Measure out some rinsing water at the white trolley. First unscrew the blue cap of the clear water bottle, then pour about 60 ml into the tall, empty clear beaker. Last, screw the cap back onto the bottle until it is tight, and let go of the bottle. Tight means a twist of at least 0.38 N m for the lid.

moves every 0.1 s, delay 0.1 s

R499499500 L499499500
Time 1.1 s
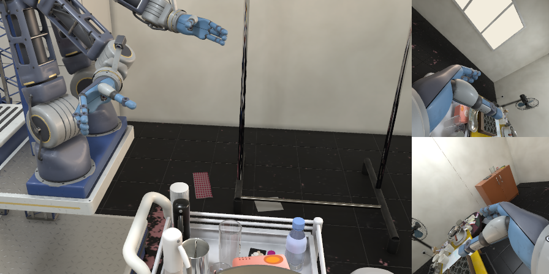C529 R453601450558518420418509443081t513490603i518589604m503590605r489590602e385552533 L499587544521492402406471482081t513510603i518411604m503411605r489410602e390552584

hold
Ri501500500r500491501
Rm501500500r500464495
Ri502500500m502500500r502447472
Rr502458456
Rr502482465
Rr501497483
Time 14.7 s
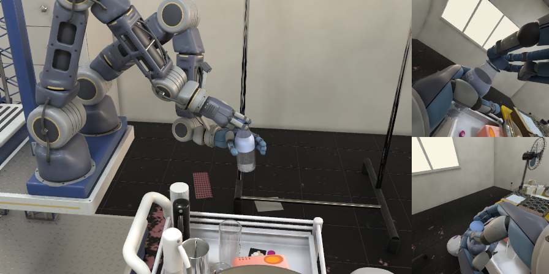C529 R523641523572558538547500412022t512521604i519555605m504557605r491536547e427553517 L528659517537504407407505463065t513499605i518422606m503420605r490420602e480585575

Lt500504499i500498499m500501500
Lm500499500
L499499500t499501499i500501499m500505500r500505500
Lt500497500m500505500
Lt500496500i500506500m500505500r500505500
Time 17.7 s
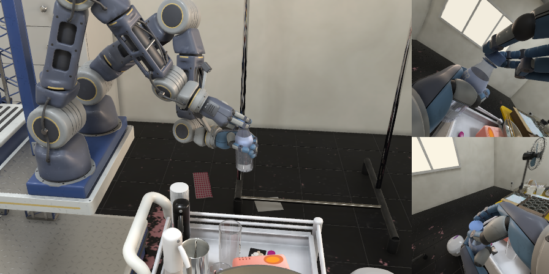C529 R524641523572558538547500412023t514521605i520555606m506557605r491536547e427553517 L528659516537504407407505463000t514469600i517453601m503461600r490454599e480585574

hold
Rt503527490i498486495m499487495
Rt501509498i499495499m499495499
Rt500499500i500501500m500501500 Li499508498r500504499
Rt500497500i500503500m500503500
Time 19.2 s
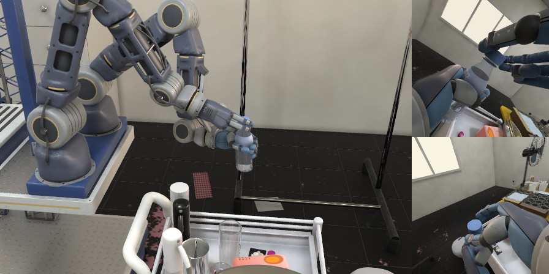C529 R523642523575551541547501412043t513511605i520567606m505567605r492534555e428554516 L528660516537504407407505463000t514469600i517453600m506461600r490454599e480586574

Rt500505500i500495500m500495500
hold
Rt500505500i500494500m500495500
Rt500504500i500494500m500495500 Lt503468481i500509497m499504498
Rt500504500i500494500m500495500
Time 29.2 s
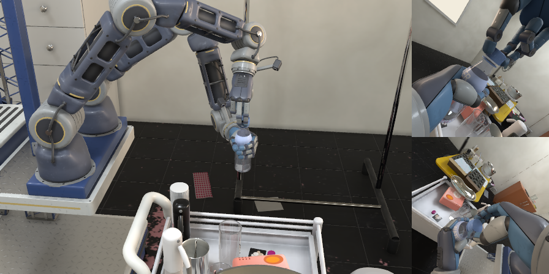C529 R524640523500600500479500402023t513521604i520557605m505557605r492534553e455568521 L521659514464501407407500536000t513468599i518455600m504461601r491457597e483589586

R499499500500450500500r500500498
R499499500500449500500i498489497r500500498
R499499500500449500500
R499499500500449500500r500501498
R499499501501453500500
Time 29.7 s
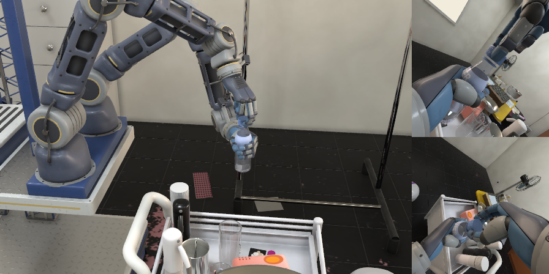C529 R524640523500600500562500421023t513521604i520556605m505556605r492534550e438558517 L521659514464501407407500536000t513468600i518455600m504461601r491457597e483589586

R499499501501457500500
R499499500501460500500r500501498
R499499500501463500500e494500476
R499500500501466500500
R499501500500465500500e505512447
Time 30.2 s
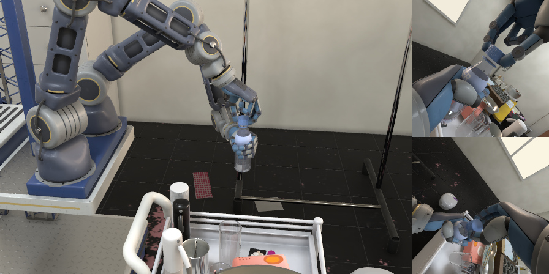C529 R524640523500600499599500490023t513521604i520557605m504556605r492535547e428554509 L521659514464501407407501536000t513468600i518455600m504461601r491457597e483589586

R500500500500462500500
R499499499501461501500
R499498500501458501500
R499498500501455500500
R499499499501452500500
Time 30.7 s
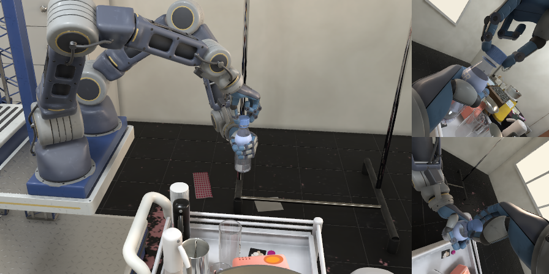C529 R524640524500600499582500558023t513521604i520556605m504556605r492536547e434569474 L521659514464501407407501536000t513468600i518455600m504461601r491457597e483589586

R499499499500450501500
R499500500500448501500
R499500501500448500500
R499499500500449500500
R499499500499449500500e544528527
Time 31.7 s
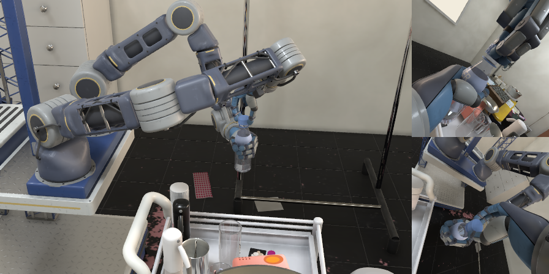C529 R524640523500600501424500565023t513521604i520556605m504556605r492536547e474608476 L521659514464501407407500536000t513468599i518455600m504461601r491457597e483589586

L499499500
hold
R499496500
R499493500e498492504
R499490500e499489506
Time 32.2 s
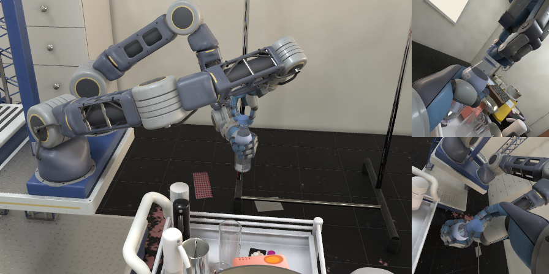C529 R524639523500600500422500563023t513521604i520556605m504556605r492536547e474607477 L521659514464501407407500536000t513468599i518455600m504461601r491457597e483589586

R499488501e498489506
R499491501
hold
hold
R501498500 L499511499
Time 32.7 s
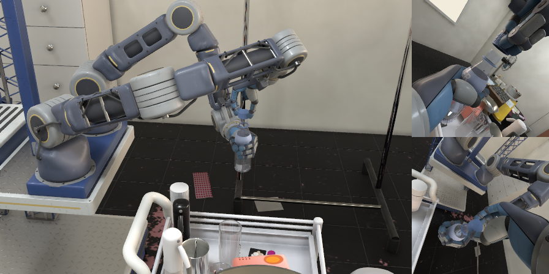C529 R524636523500600500422500563023t513521604i520556605m504556605r492536547e473603479 L521659514464501407407500536000t513468599i518455600m504461601r491457597e483589586

R502498499 L497522497502499500500
R504498499 L491521488507498502500
R505498500t500519494m501492497r500501500 L484515478513497504500
R506498500 L481510473516496505500
R507498499 L481508472516496505500
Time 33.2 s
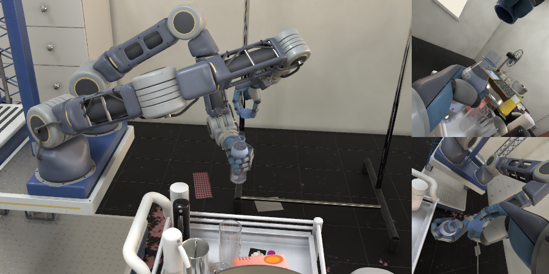C529 R526635523500600500422500563023t512521604i520556605m505556605r492536547e474603481 L517668509466509406406494534000t513468599i518455600m504461601r491457597e484590582

R507498499 L481507472516497504500
R506498500e504498510 L481508473516497505500
R504498500t503519495e502496508 L484510478516497505500
R502497500e501496506 L487512483516497504500
L491515490516498504500
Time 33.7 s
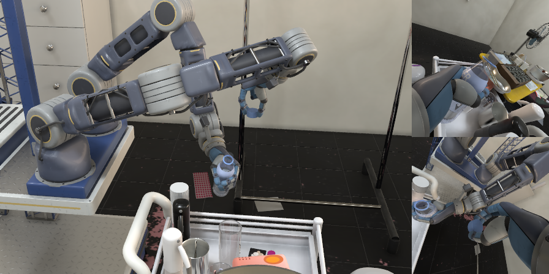C529 R530634523500600500422500563023t510521604i520556605m506557605r492536547e476603485 L508674495470533411406476523000t513468599i518455600m504461601r491457597e475581569

Rt504519495 L493518495517499505500
L496521499517500505500e494500486
L498522501516500505500
L499522503516500505500
L498519504516500505500
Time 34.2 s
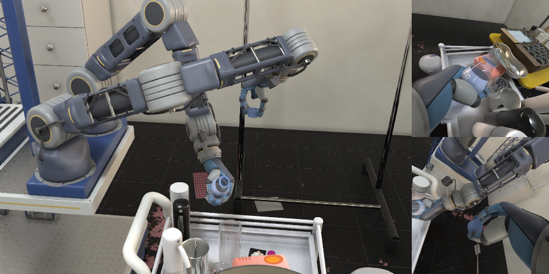C529 R530634523500600500422500563023t512520604i520556605m506557605r492536547e476602486 L505686492467556424408462512000t513468599i518455600m504461601r491457597e471580561

L498515503516500505500
Rt504519494i498489497 L498513504517500505500
L498511505517500505500
L498509504516500505500
L499506504513500504500
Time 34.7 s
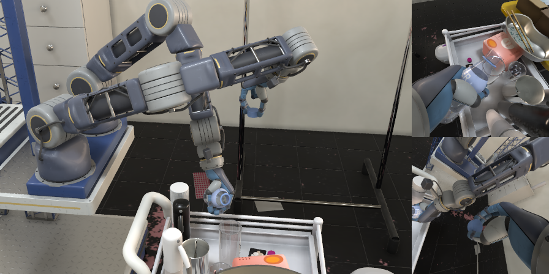C529 R530634523500600500422500563023t513521604i520556606m506557605r492536547e476602486 L504695495460572444413451499000t513468599i518455600m504461601r491457597e474583562

L499504503510500503500
L499502502
L499500501502500501500
Lt506466477i499512495m500506496r499498502
L499499500t507463475i499516493m500512495
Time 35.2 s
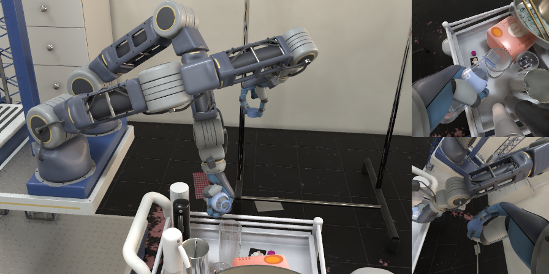C529 R530634523500600500422500563023t514521604i520556606m506557605r492536547e476602486 L504698497456578455416447491000t513468599i518455600m504461601r491457597e478586565

hold
Li497514494r500502500
hold
Li500515494m501510495r500502500
hold
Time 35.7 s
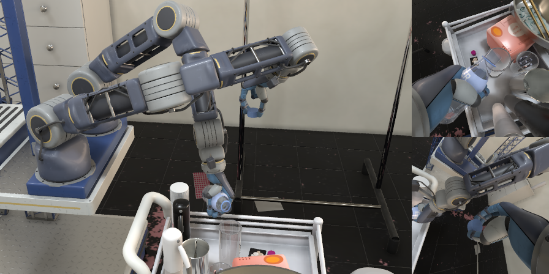C529 R530634523500600500422500563023t514521604i520556606m506557605r492536547e476602486 L504698496456578455416447491000t515467599i517457599m504464601r490455600e478587565

hold
Lt506462474i500516492m501511494r501503499
hold
hold
hold
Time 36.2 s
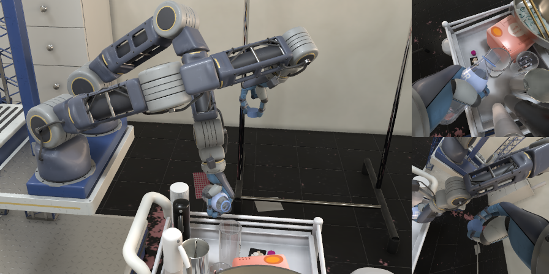C529 R530634523500600500422500563023t514521604i520556606m506557605r492536547e476602486 L504698496456578455416447491000t515467600i517457600m504465601r490457599e478587565

hold
hold
hold
Rt501519494m499492498
hold
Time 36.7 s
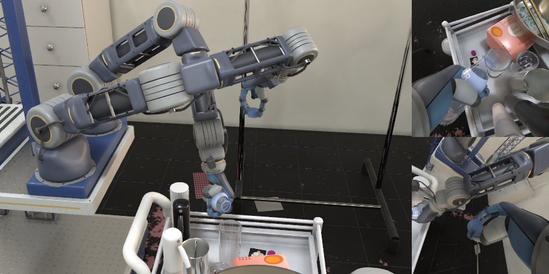C529 R530634523500600500422500563023t514521604i520556606m506557605r492536547e476602486 L504698496456578455416447491000t515467599i517457600m504465602r491458599e478587565

hold
L500502502503500501500
L500504504506500502500e506507502
L499503504508500502500e506507501
L498501503509500502500
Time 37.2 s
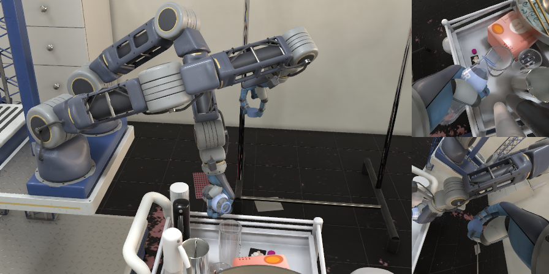C529 R530634523500600500422500563023t513521604i520556606m505557605r492536547e476602486 L504699497455579458416446489000t515467599i517457600m504465602r491458599e479588565

L499500503508500502500
L499499502507500502500
L499498501506500502500
L499497501505500502500
L499497501504500501500
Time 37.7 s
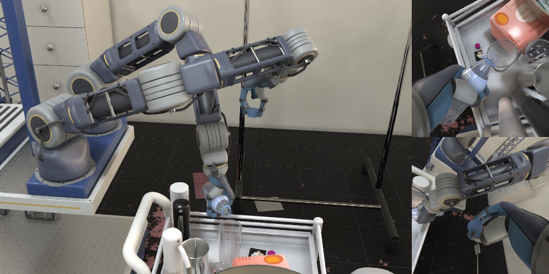C529 R530634523500600500422500563023t513521604i520556606m505557605r492536547e476602486 L503700499452582469419445481000t515467599i517457600m504465601r491458599e481590564

L499498501504500501500
L499498500503500501500
L499498500503500501500
hold
hold
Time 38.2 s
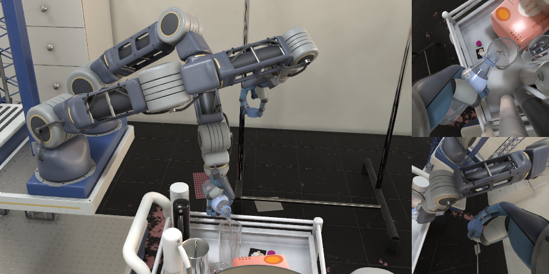C529 R530634523500600500422500563023t513521604i520556606m505557605r492536547e476602486 L503699499449582475420444477000t515467599i517457600m504465601r491458599e481591562

hold
hold
hold
hold
hold
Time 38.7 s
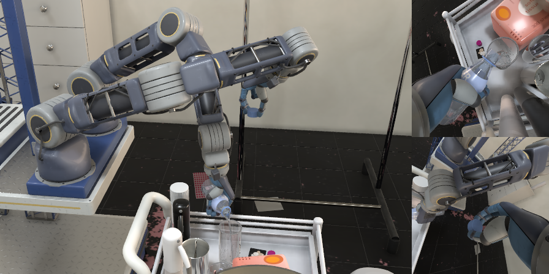C529 R530634523500600500422500563023t513521604i520556606m505557605r492536547e476602486 L503699499449583475420444477000t515467599i517457600m504465601r491458599e481591562

hold
hold
hold
hold
hold
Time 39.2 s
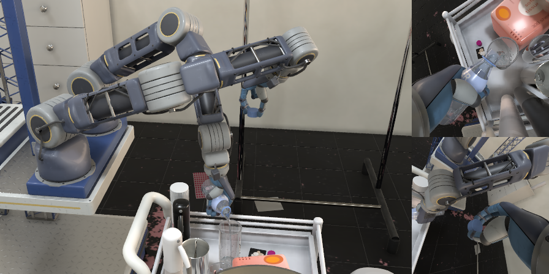C529 R530634523500600500422500563023t513521604i520556606m505557605r492536547e476602486 L503699499449583475420444477000t515467599i517457600m504465601r491458599e481591562

hold
hold
hold
hold
hold
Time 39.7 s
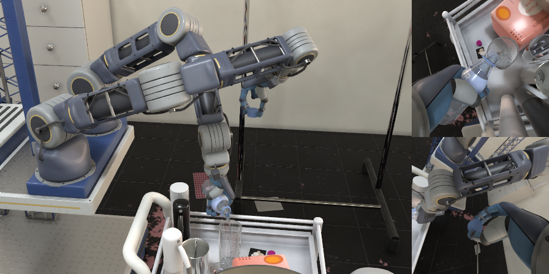C529 R530634523500600500422500563023t513521604i520556606m505557605r492536547e476602486 L503699499449583475420444477000t515467599i517457600m504465601r491458599e481591562

hold
hold
hold
hold
hold
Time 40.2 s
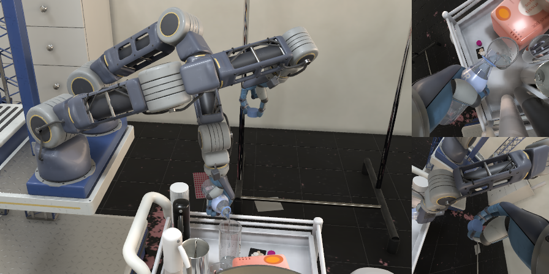C529 R530634523500600500422500563023t513521604i520556606m505557605r492536547e476602486 L503699499449583475420444477000t515467600i517457600m504465601r491458599e481591562

hold
hold
hold
hold
hold
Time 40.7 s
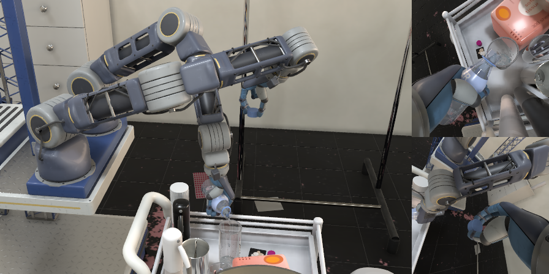C529 R530634523500600500422500563023t513521604i520556606m505557605r492536547e476602486 L503699499449583475420444477000t515467600i517457600m504465601r491458599e481591562

hold
Rt501518495m500491496
hold
hold
hold
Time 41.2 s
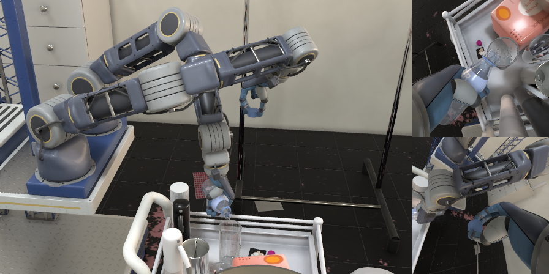C529 R530634523500600500422500563023t512521604i519556606m505556605r492536547e476602486 L503699499449583475420444477000t515467600i517457600m504465601r491458599e481591562

hold
hold
hold
hold
hold
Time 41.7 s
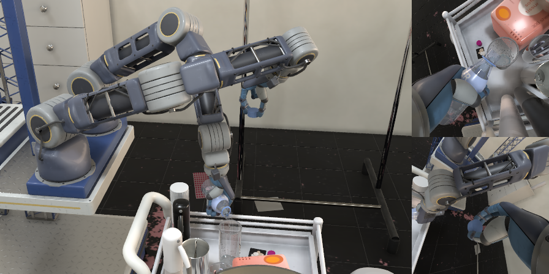C529 R530634523500600500422500563023t512520604i519556606m505556605r492536547e476602486 L503699499449583475420444477000t515467599i517457600m504465601r491458599e481591562

hold
hold
hold
hold
hold
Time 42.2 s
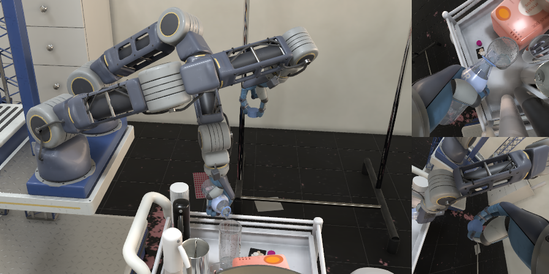C529 R530634523500600500422500563023t512520604i519556606m505556605r492536547e476602486 L503699499449583475420444477000t515467600i517457600m504465601r491458599e481591562

hold
hold
hold
hold
hold
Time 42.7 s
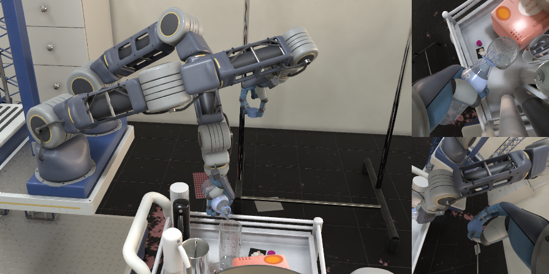C529 R530634523500600500422500563023t512520604i519556606m505556605r492536547e476602486 L503699499449583475420444477000t515467599i517457600m504465601r491458599e481591562

Rt503519494m500492497
hold
hold
hold
hold
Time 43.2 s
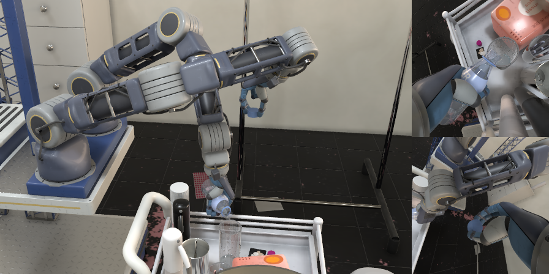C529 R530634523500600500422500563023t513520604i519556606m505556605r492536547e476602486 L503699499449583475420444477000t515467599i517457600m504465601r491458599e481591562

hold
hold
hold
hold
hold
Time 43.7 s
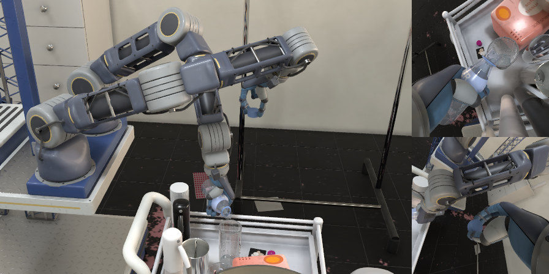C529 R530634523500600500422500563023t513520604i519556606m505556605r492536547e476602486 L503699499449583475420444477000t515467599i517457600m504465601r491458599e481591562

hold
hold
hold
hold
hold
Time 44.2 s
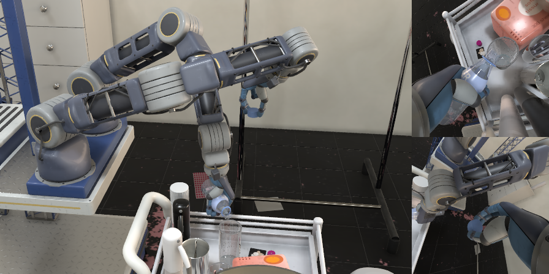C529 R530634523500600500422500563023t513520604i519556606m505556605r492536547e476602486 L503699499449583475420444477000t515467600i517457600m504465601r491458599e481591562

hold
hold
L500498501501500500500
L500498501502500501500
L499498500502500501500
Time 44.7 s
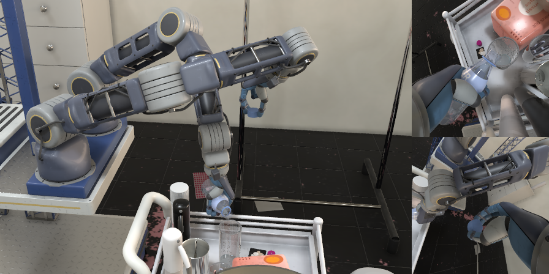C529 R530634523500600500422500563023t513520604i519556606m505556605r492536547e476602486 L503699499449583475420444477000t515467599i517457600m504465601r491458599e481591562

L499498500502500500500
L500498500502500500500
hold
hold
hold
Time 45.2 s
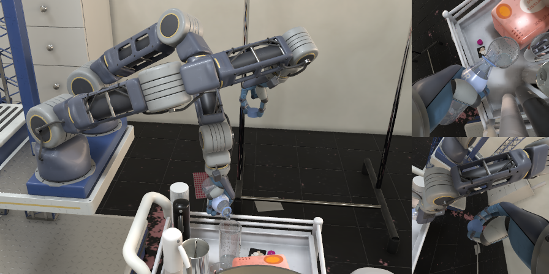C529 R530634523500600500422500563023t513520604i519556606m505556605r492536547e476602486 L503699499448583478421444475000t515467599i517457600m504465601r491458599e481592561

L499499501
hold
hold
hold
hold
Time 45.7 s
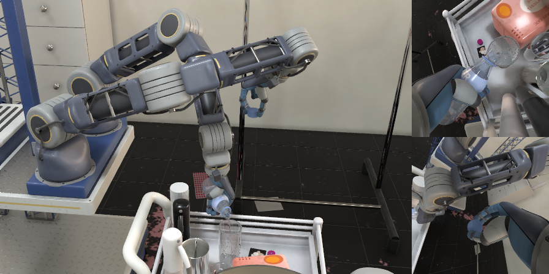C529 R530634523500600500422500563023t513520604i519556606m505556605r492536547e476602486 L503699500448583478421444475000t515467599i517457600m504465601r491458599e481592561

hold
Rt501519494i499488496m500493498
hold
hold
hold
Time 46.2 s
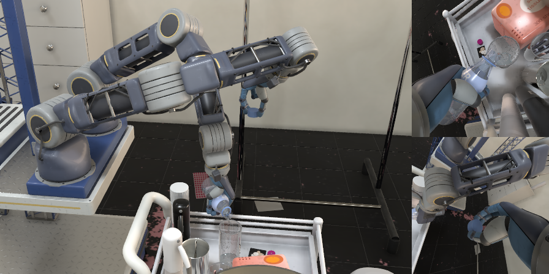C529 R530634523500600500422500563023t512520604i520556605m505556605r492536547e476602486 L503699500448583478421444475000t515467600i517457600m504465601r491458599e481592561

hold
L499499500499500500500
Rt504519494m500492497 L499500500496500499500
L500501499492500497500
L500501499490500496500
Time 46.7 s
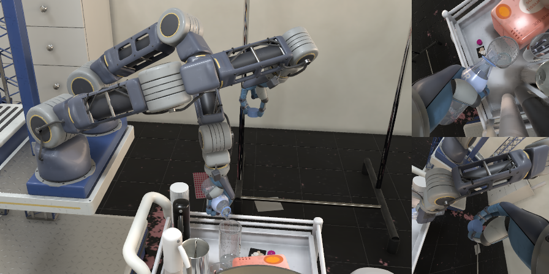C529 R530634523500600500422500563023t511520604i520555605m505557605r492536547e476602486 L503699499449582476421444477000t515467599i517457600m504465601r491458599e481591562

L500500498490500496500
L500500498490500496500
L500499499490500497500
L500498499493500498500
L500498500
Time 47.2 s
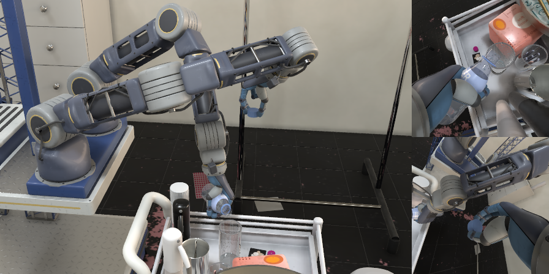C529 R530634523500600500422500563023t512520604i520556605m506556605r492536547e476602486 L503700498454580461417446487000t515467600i517457600m504465601r491458599e480588565

hold
hold
hold
hold
hold
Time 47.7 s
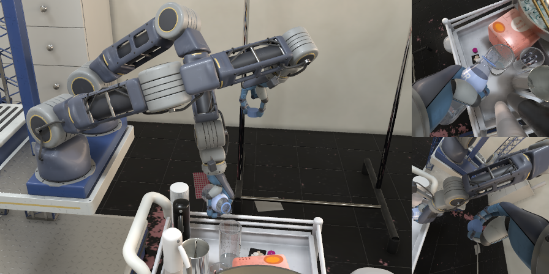C529 R530634523500600500422500563023t512520604i520556605m506556605r492536547e476602486 L503699498455579459416446488000t515467599i517457600m504465601r491458599e479588565

Rt504519495
hold
hold
hold
hold
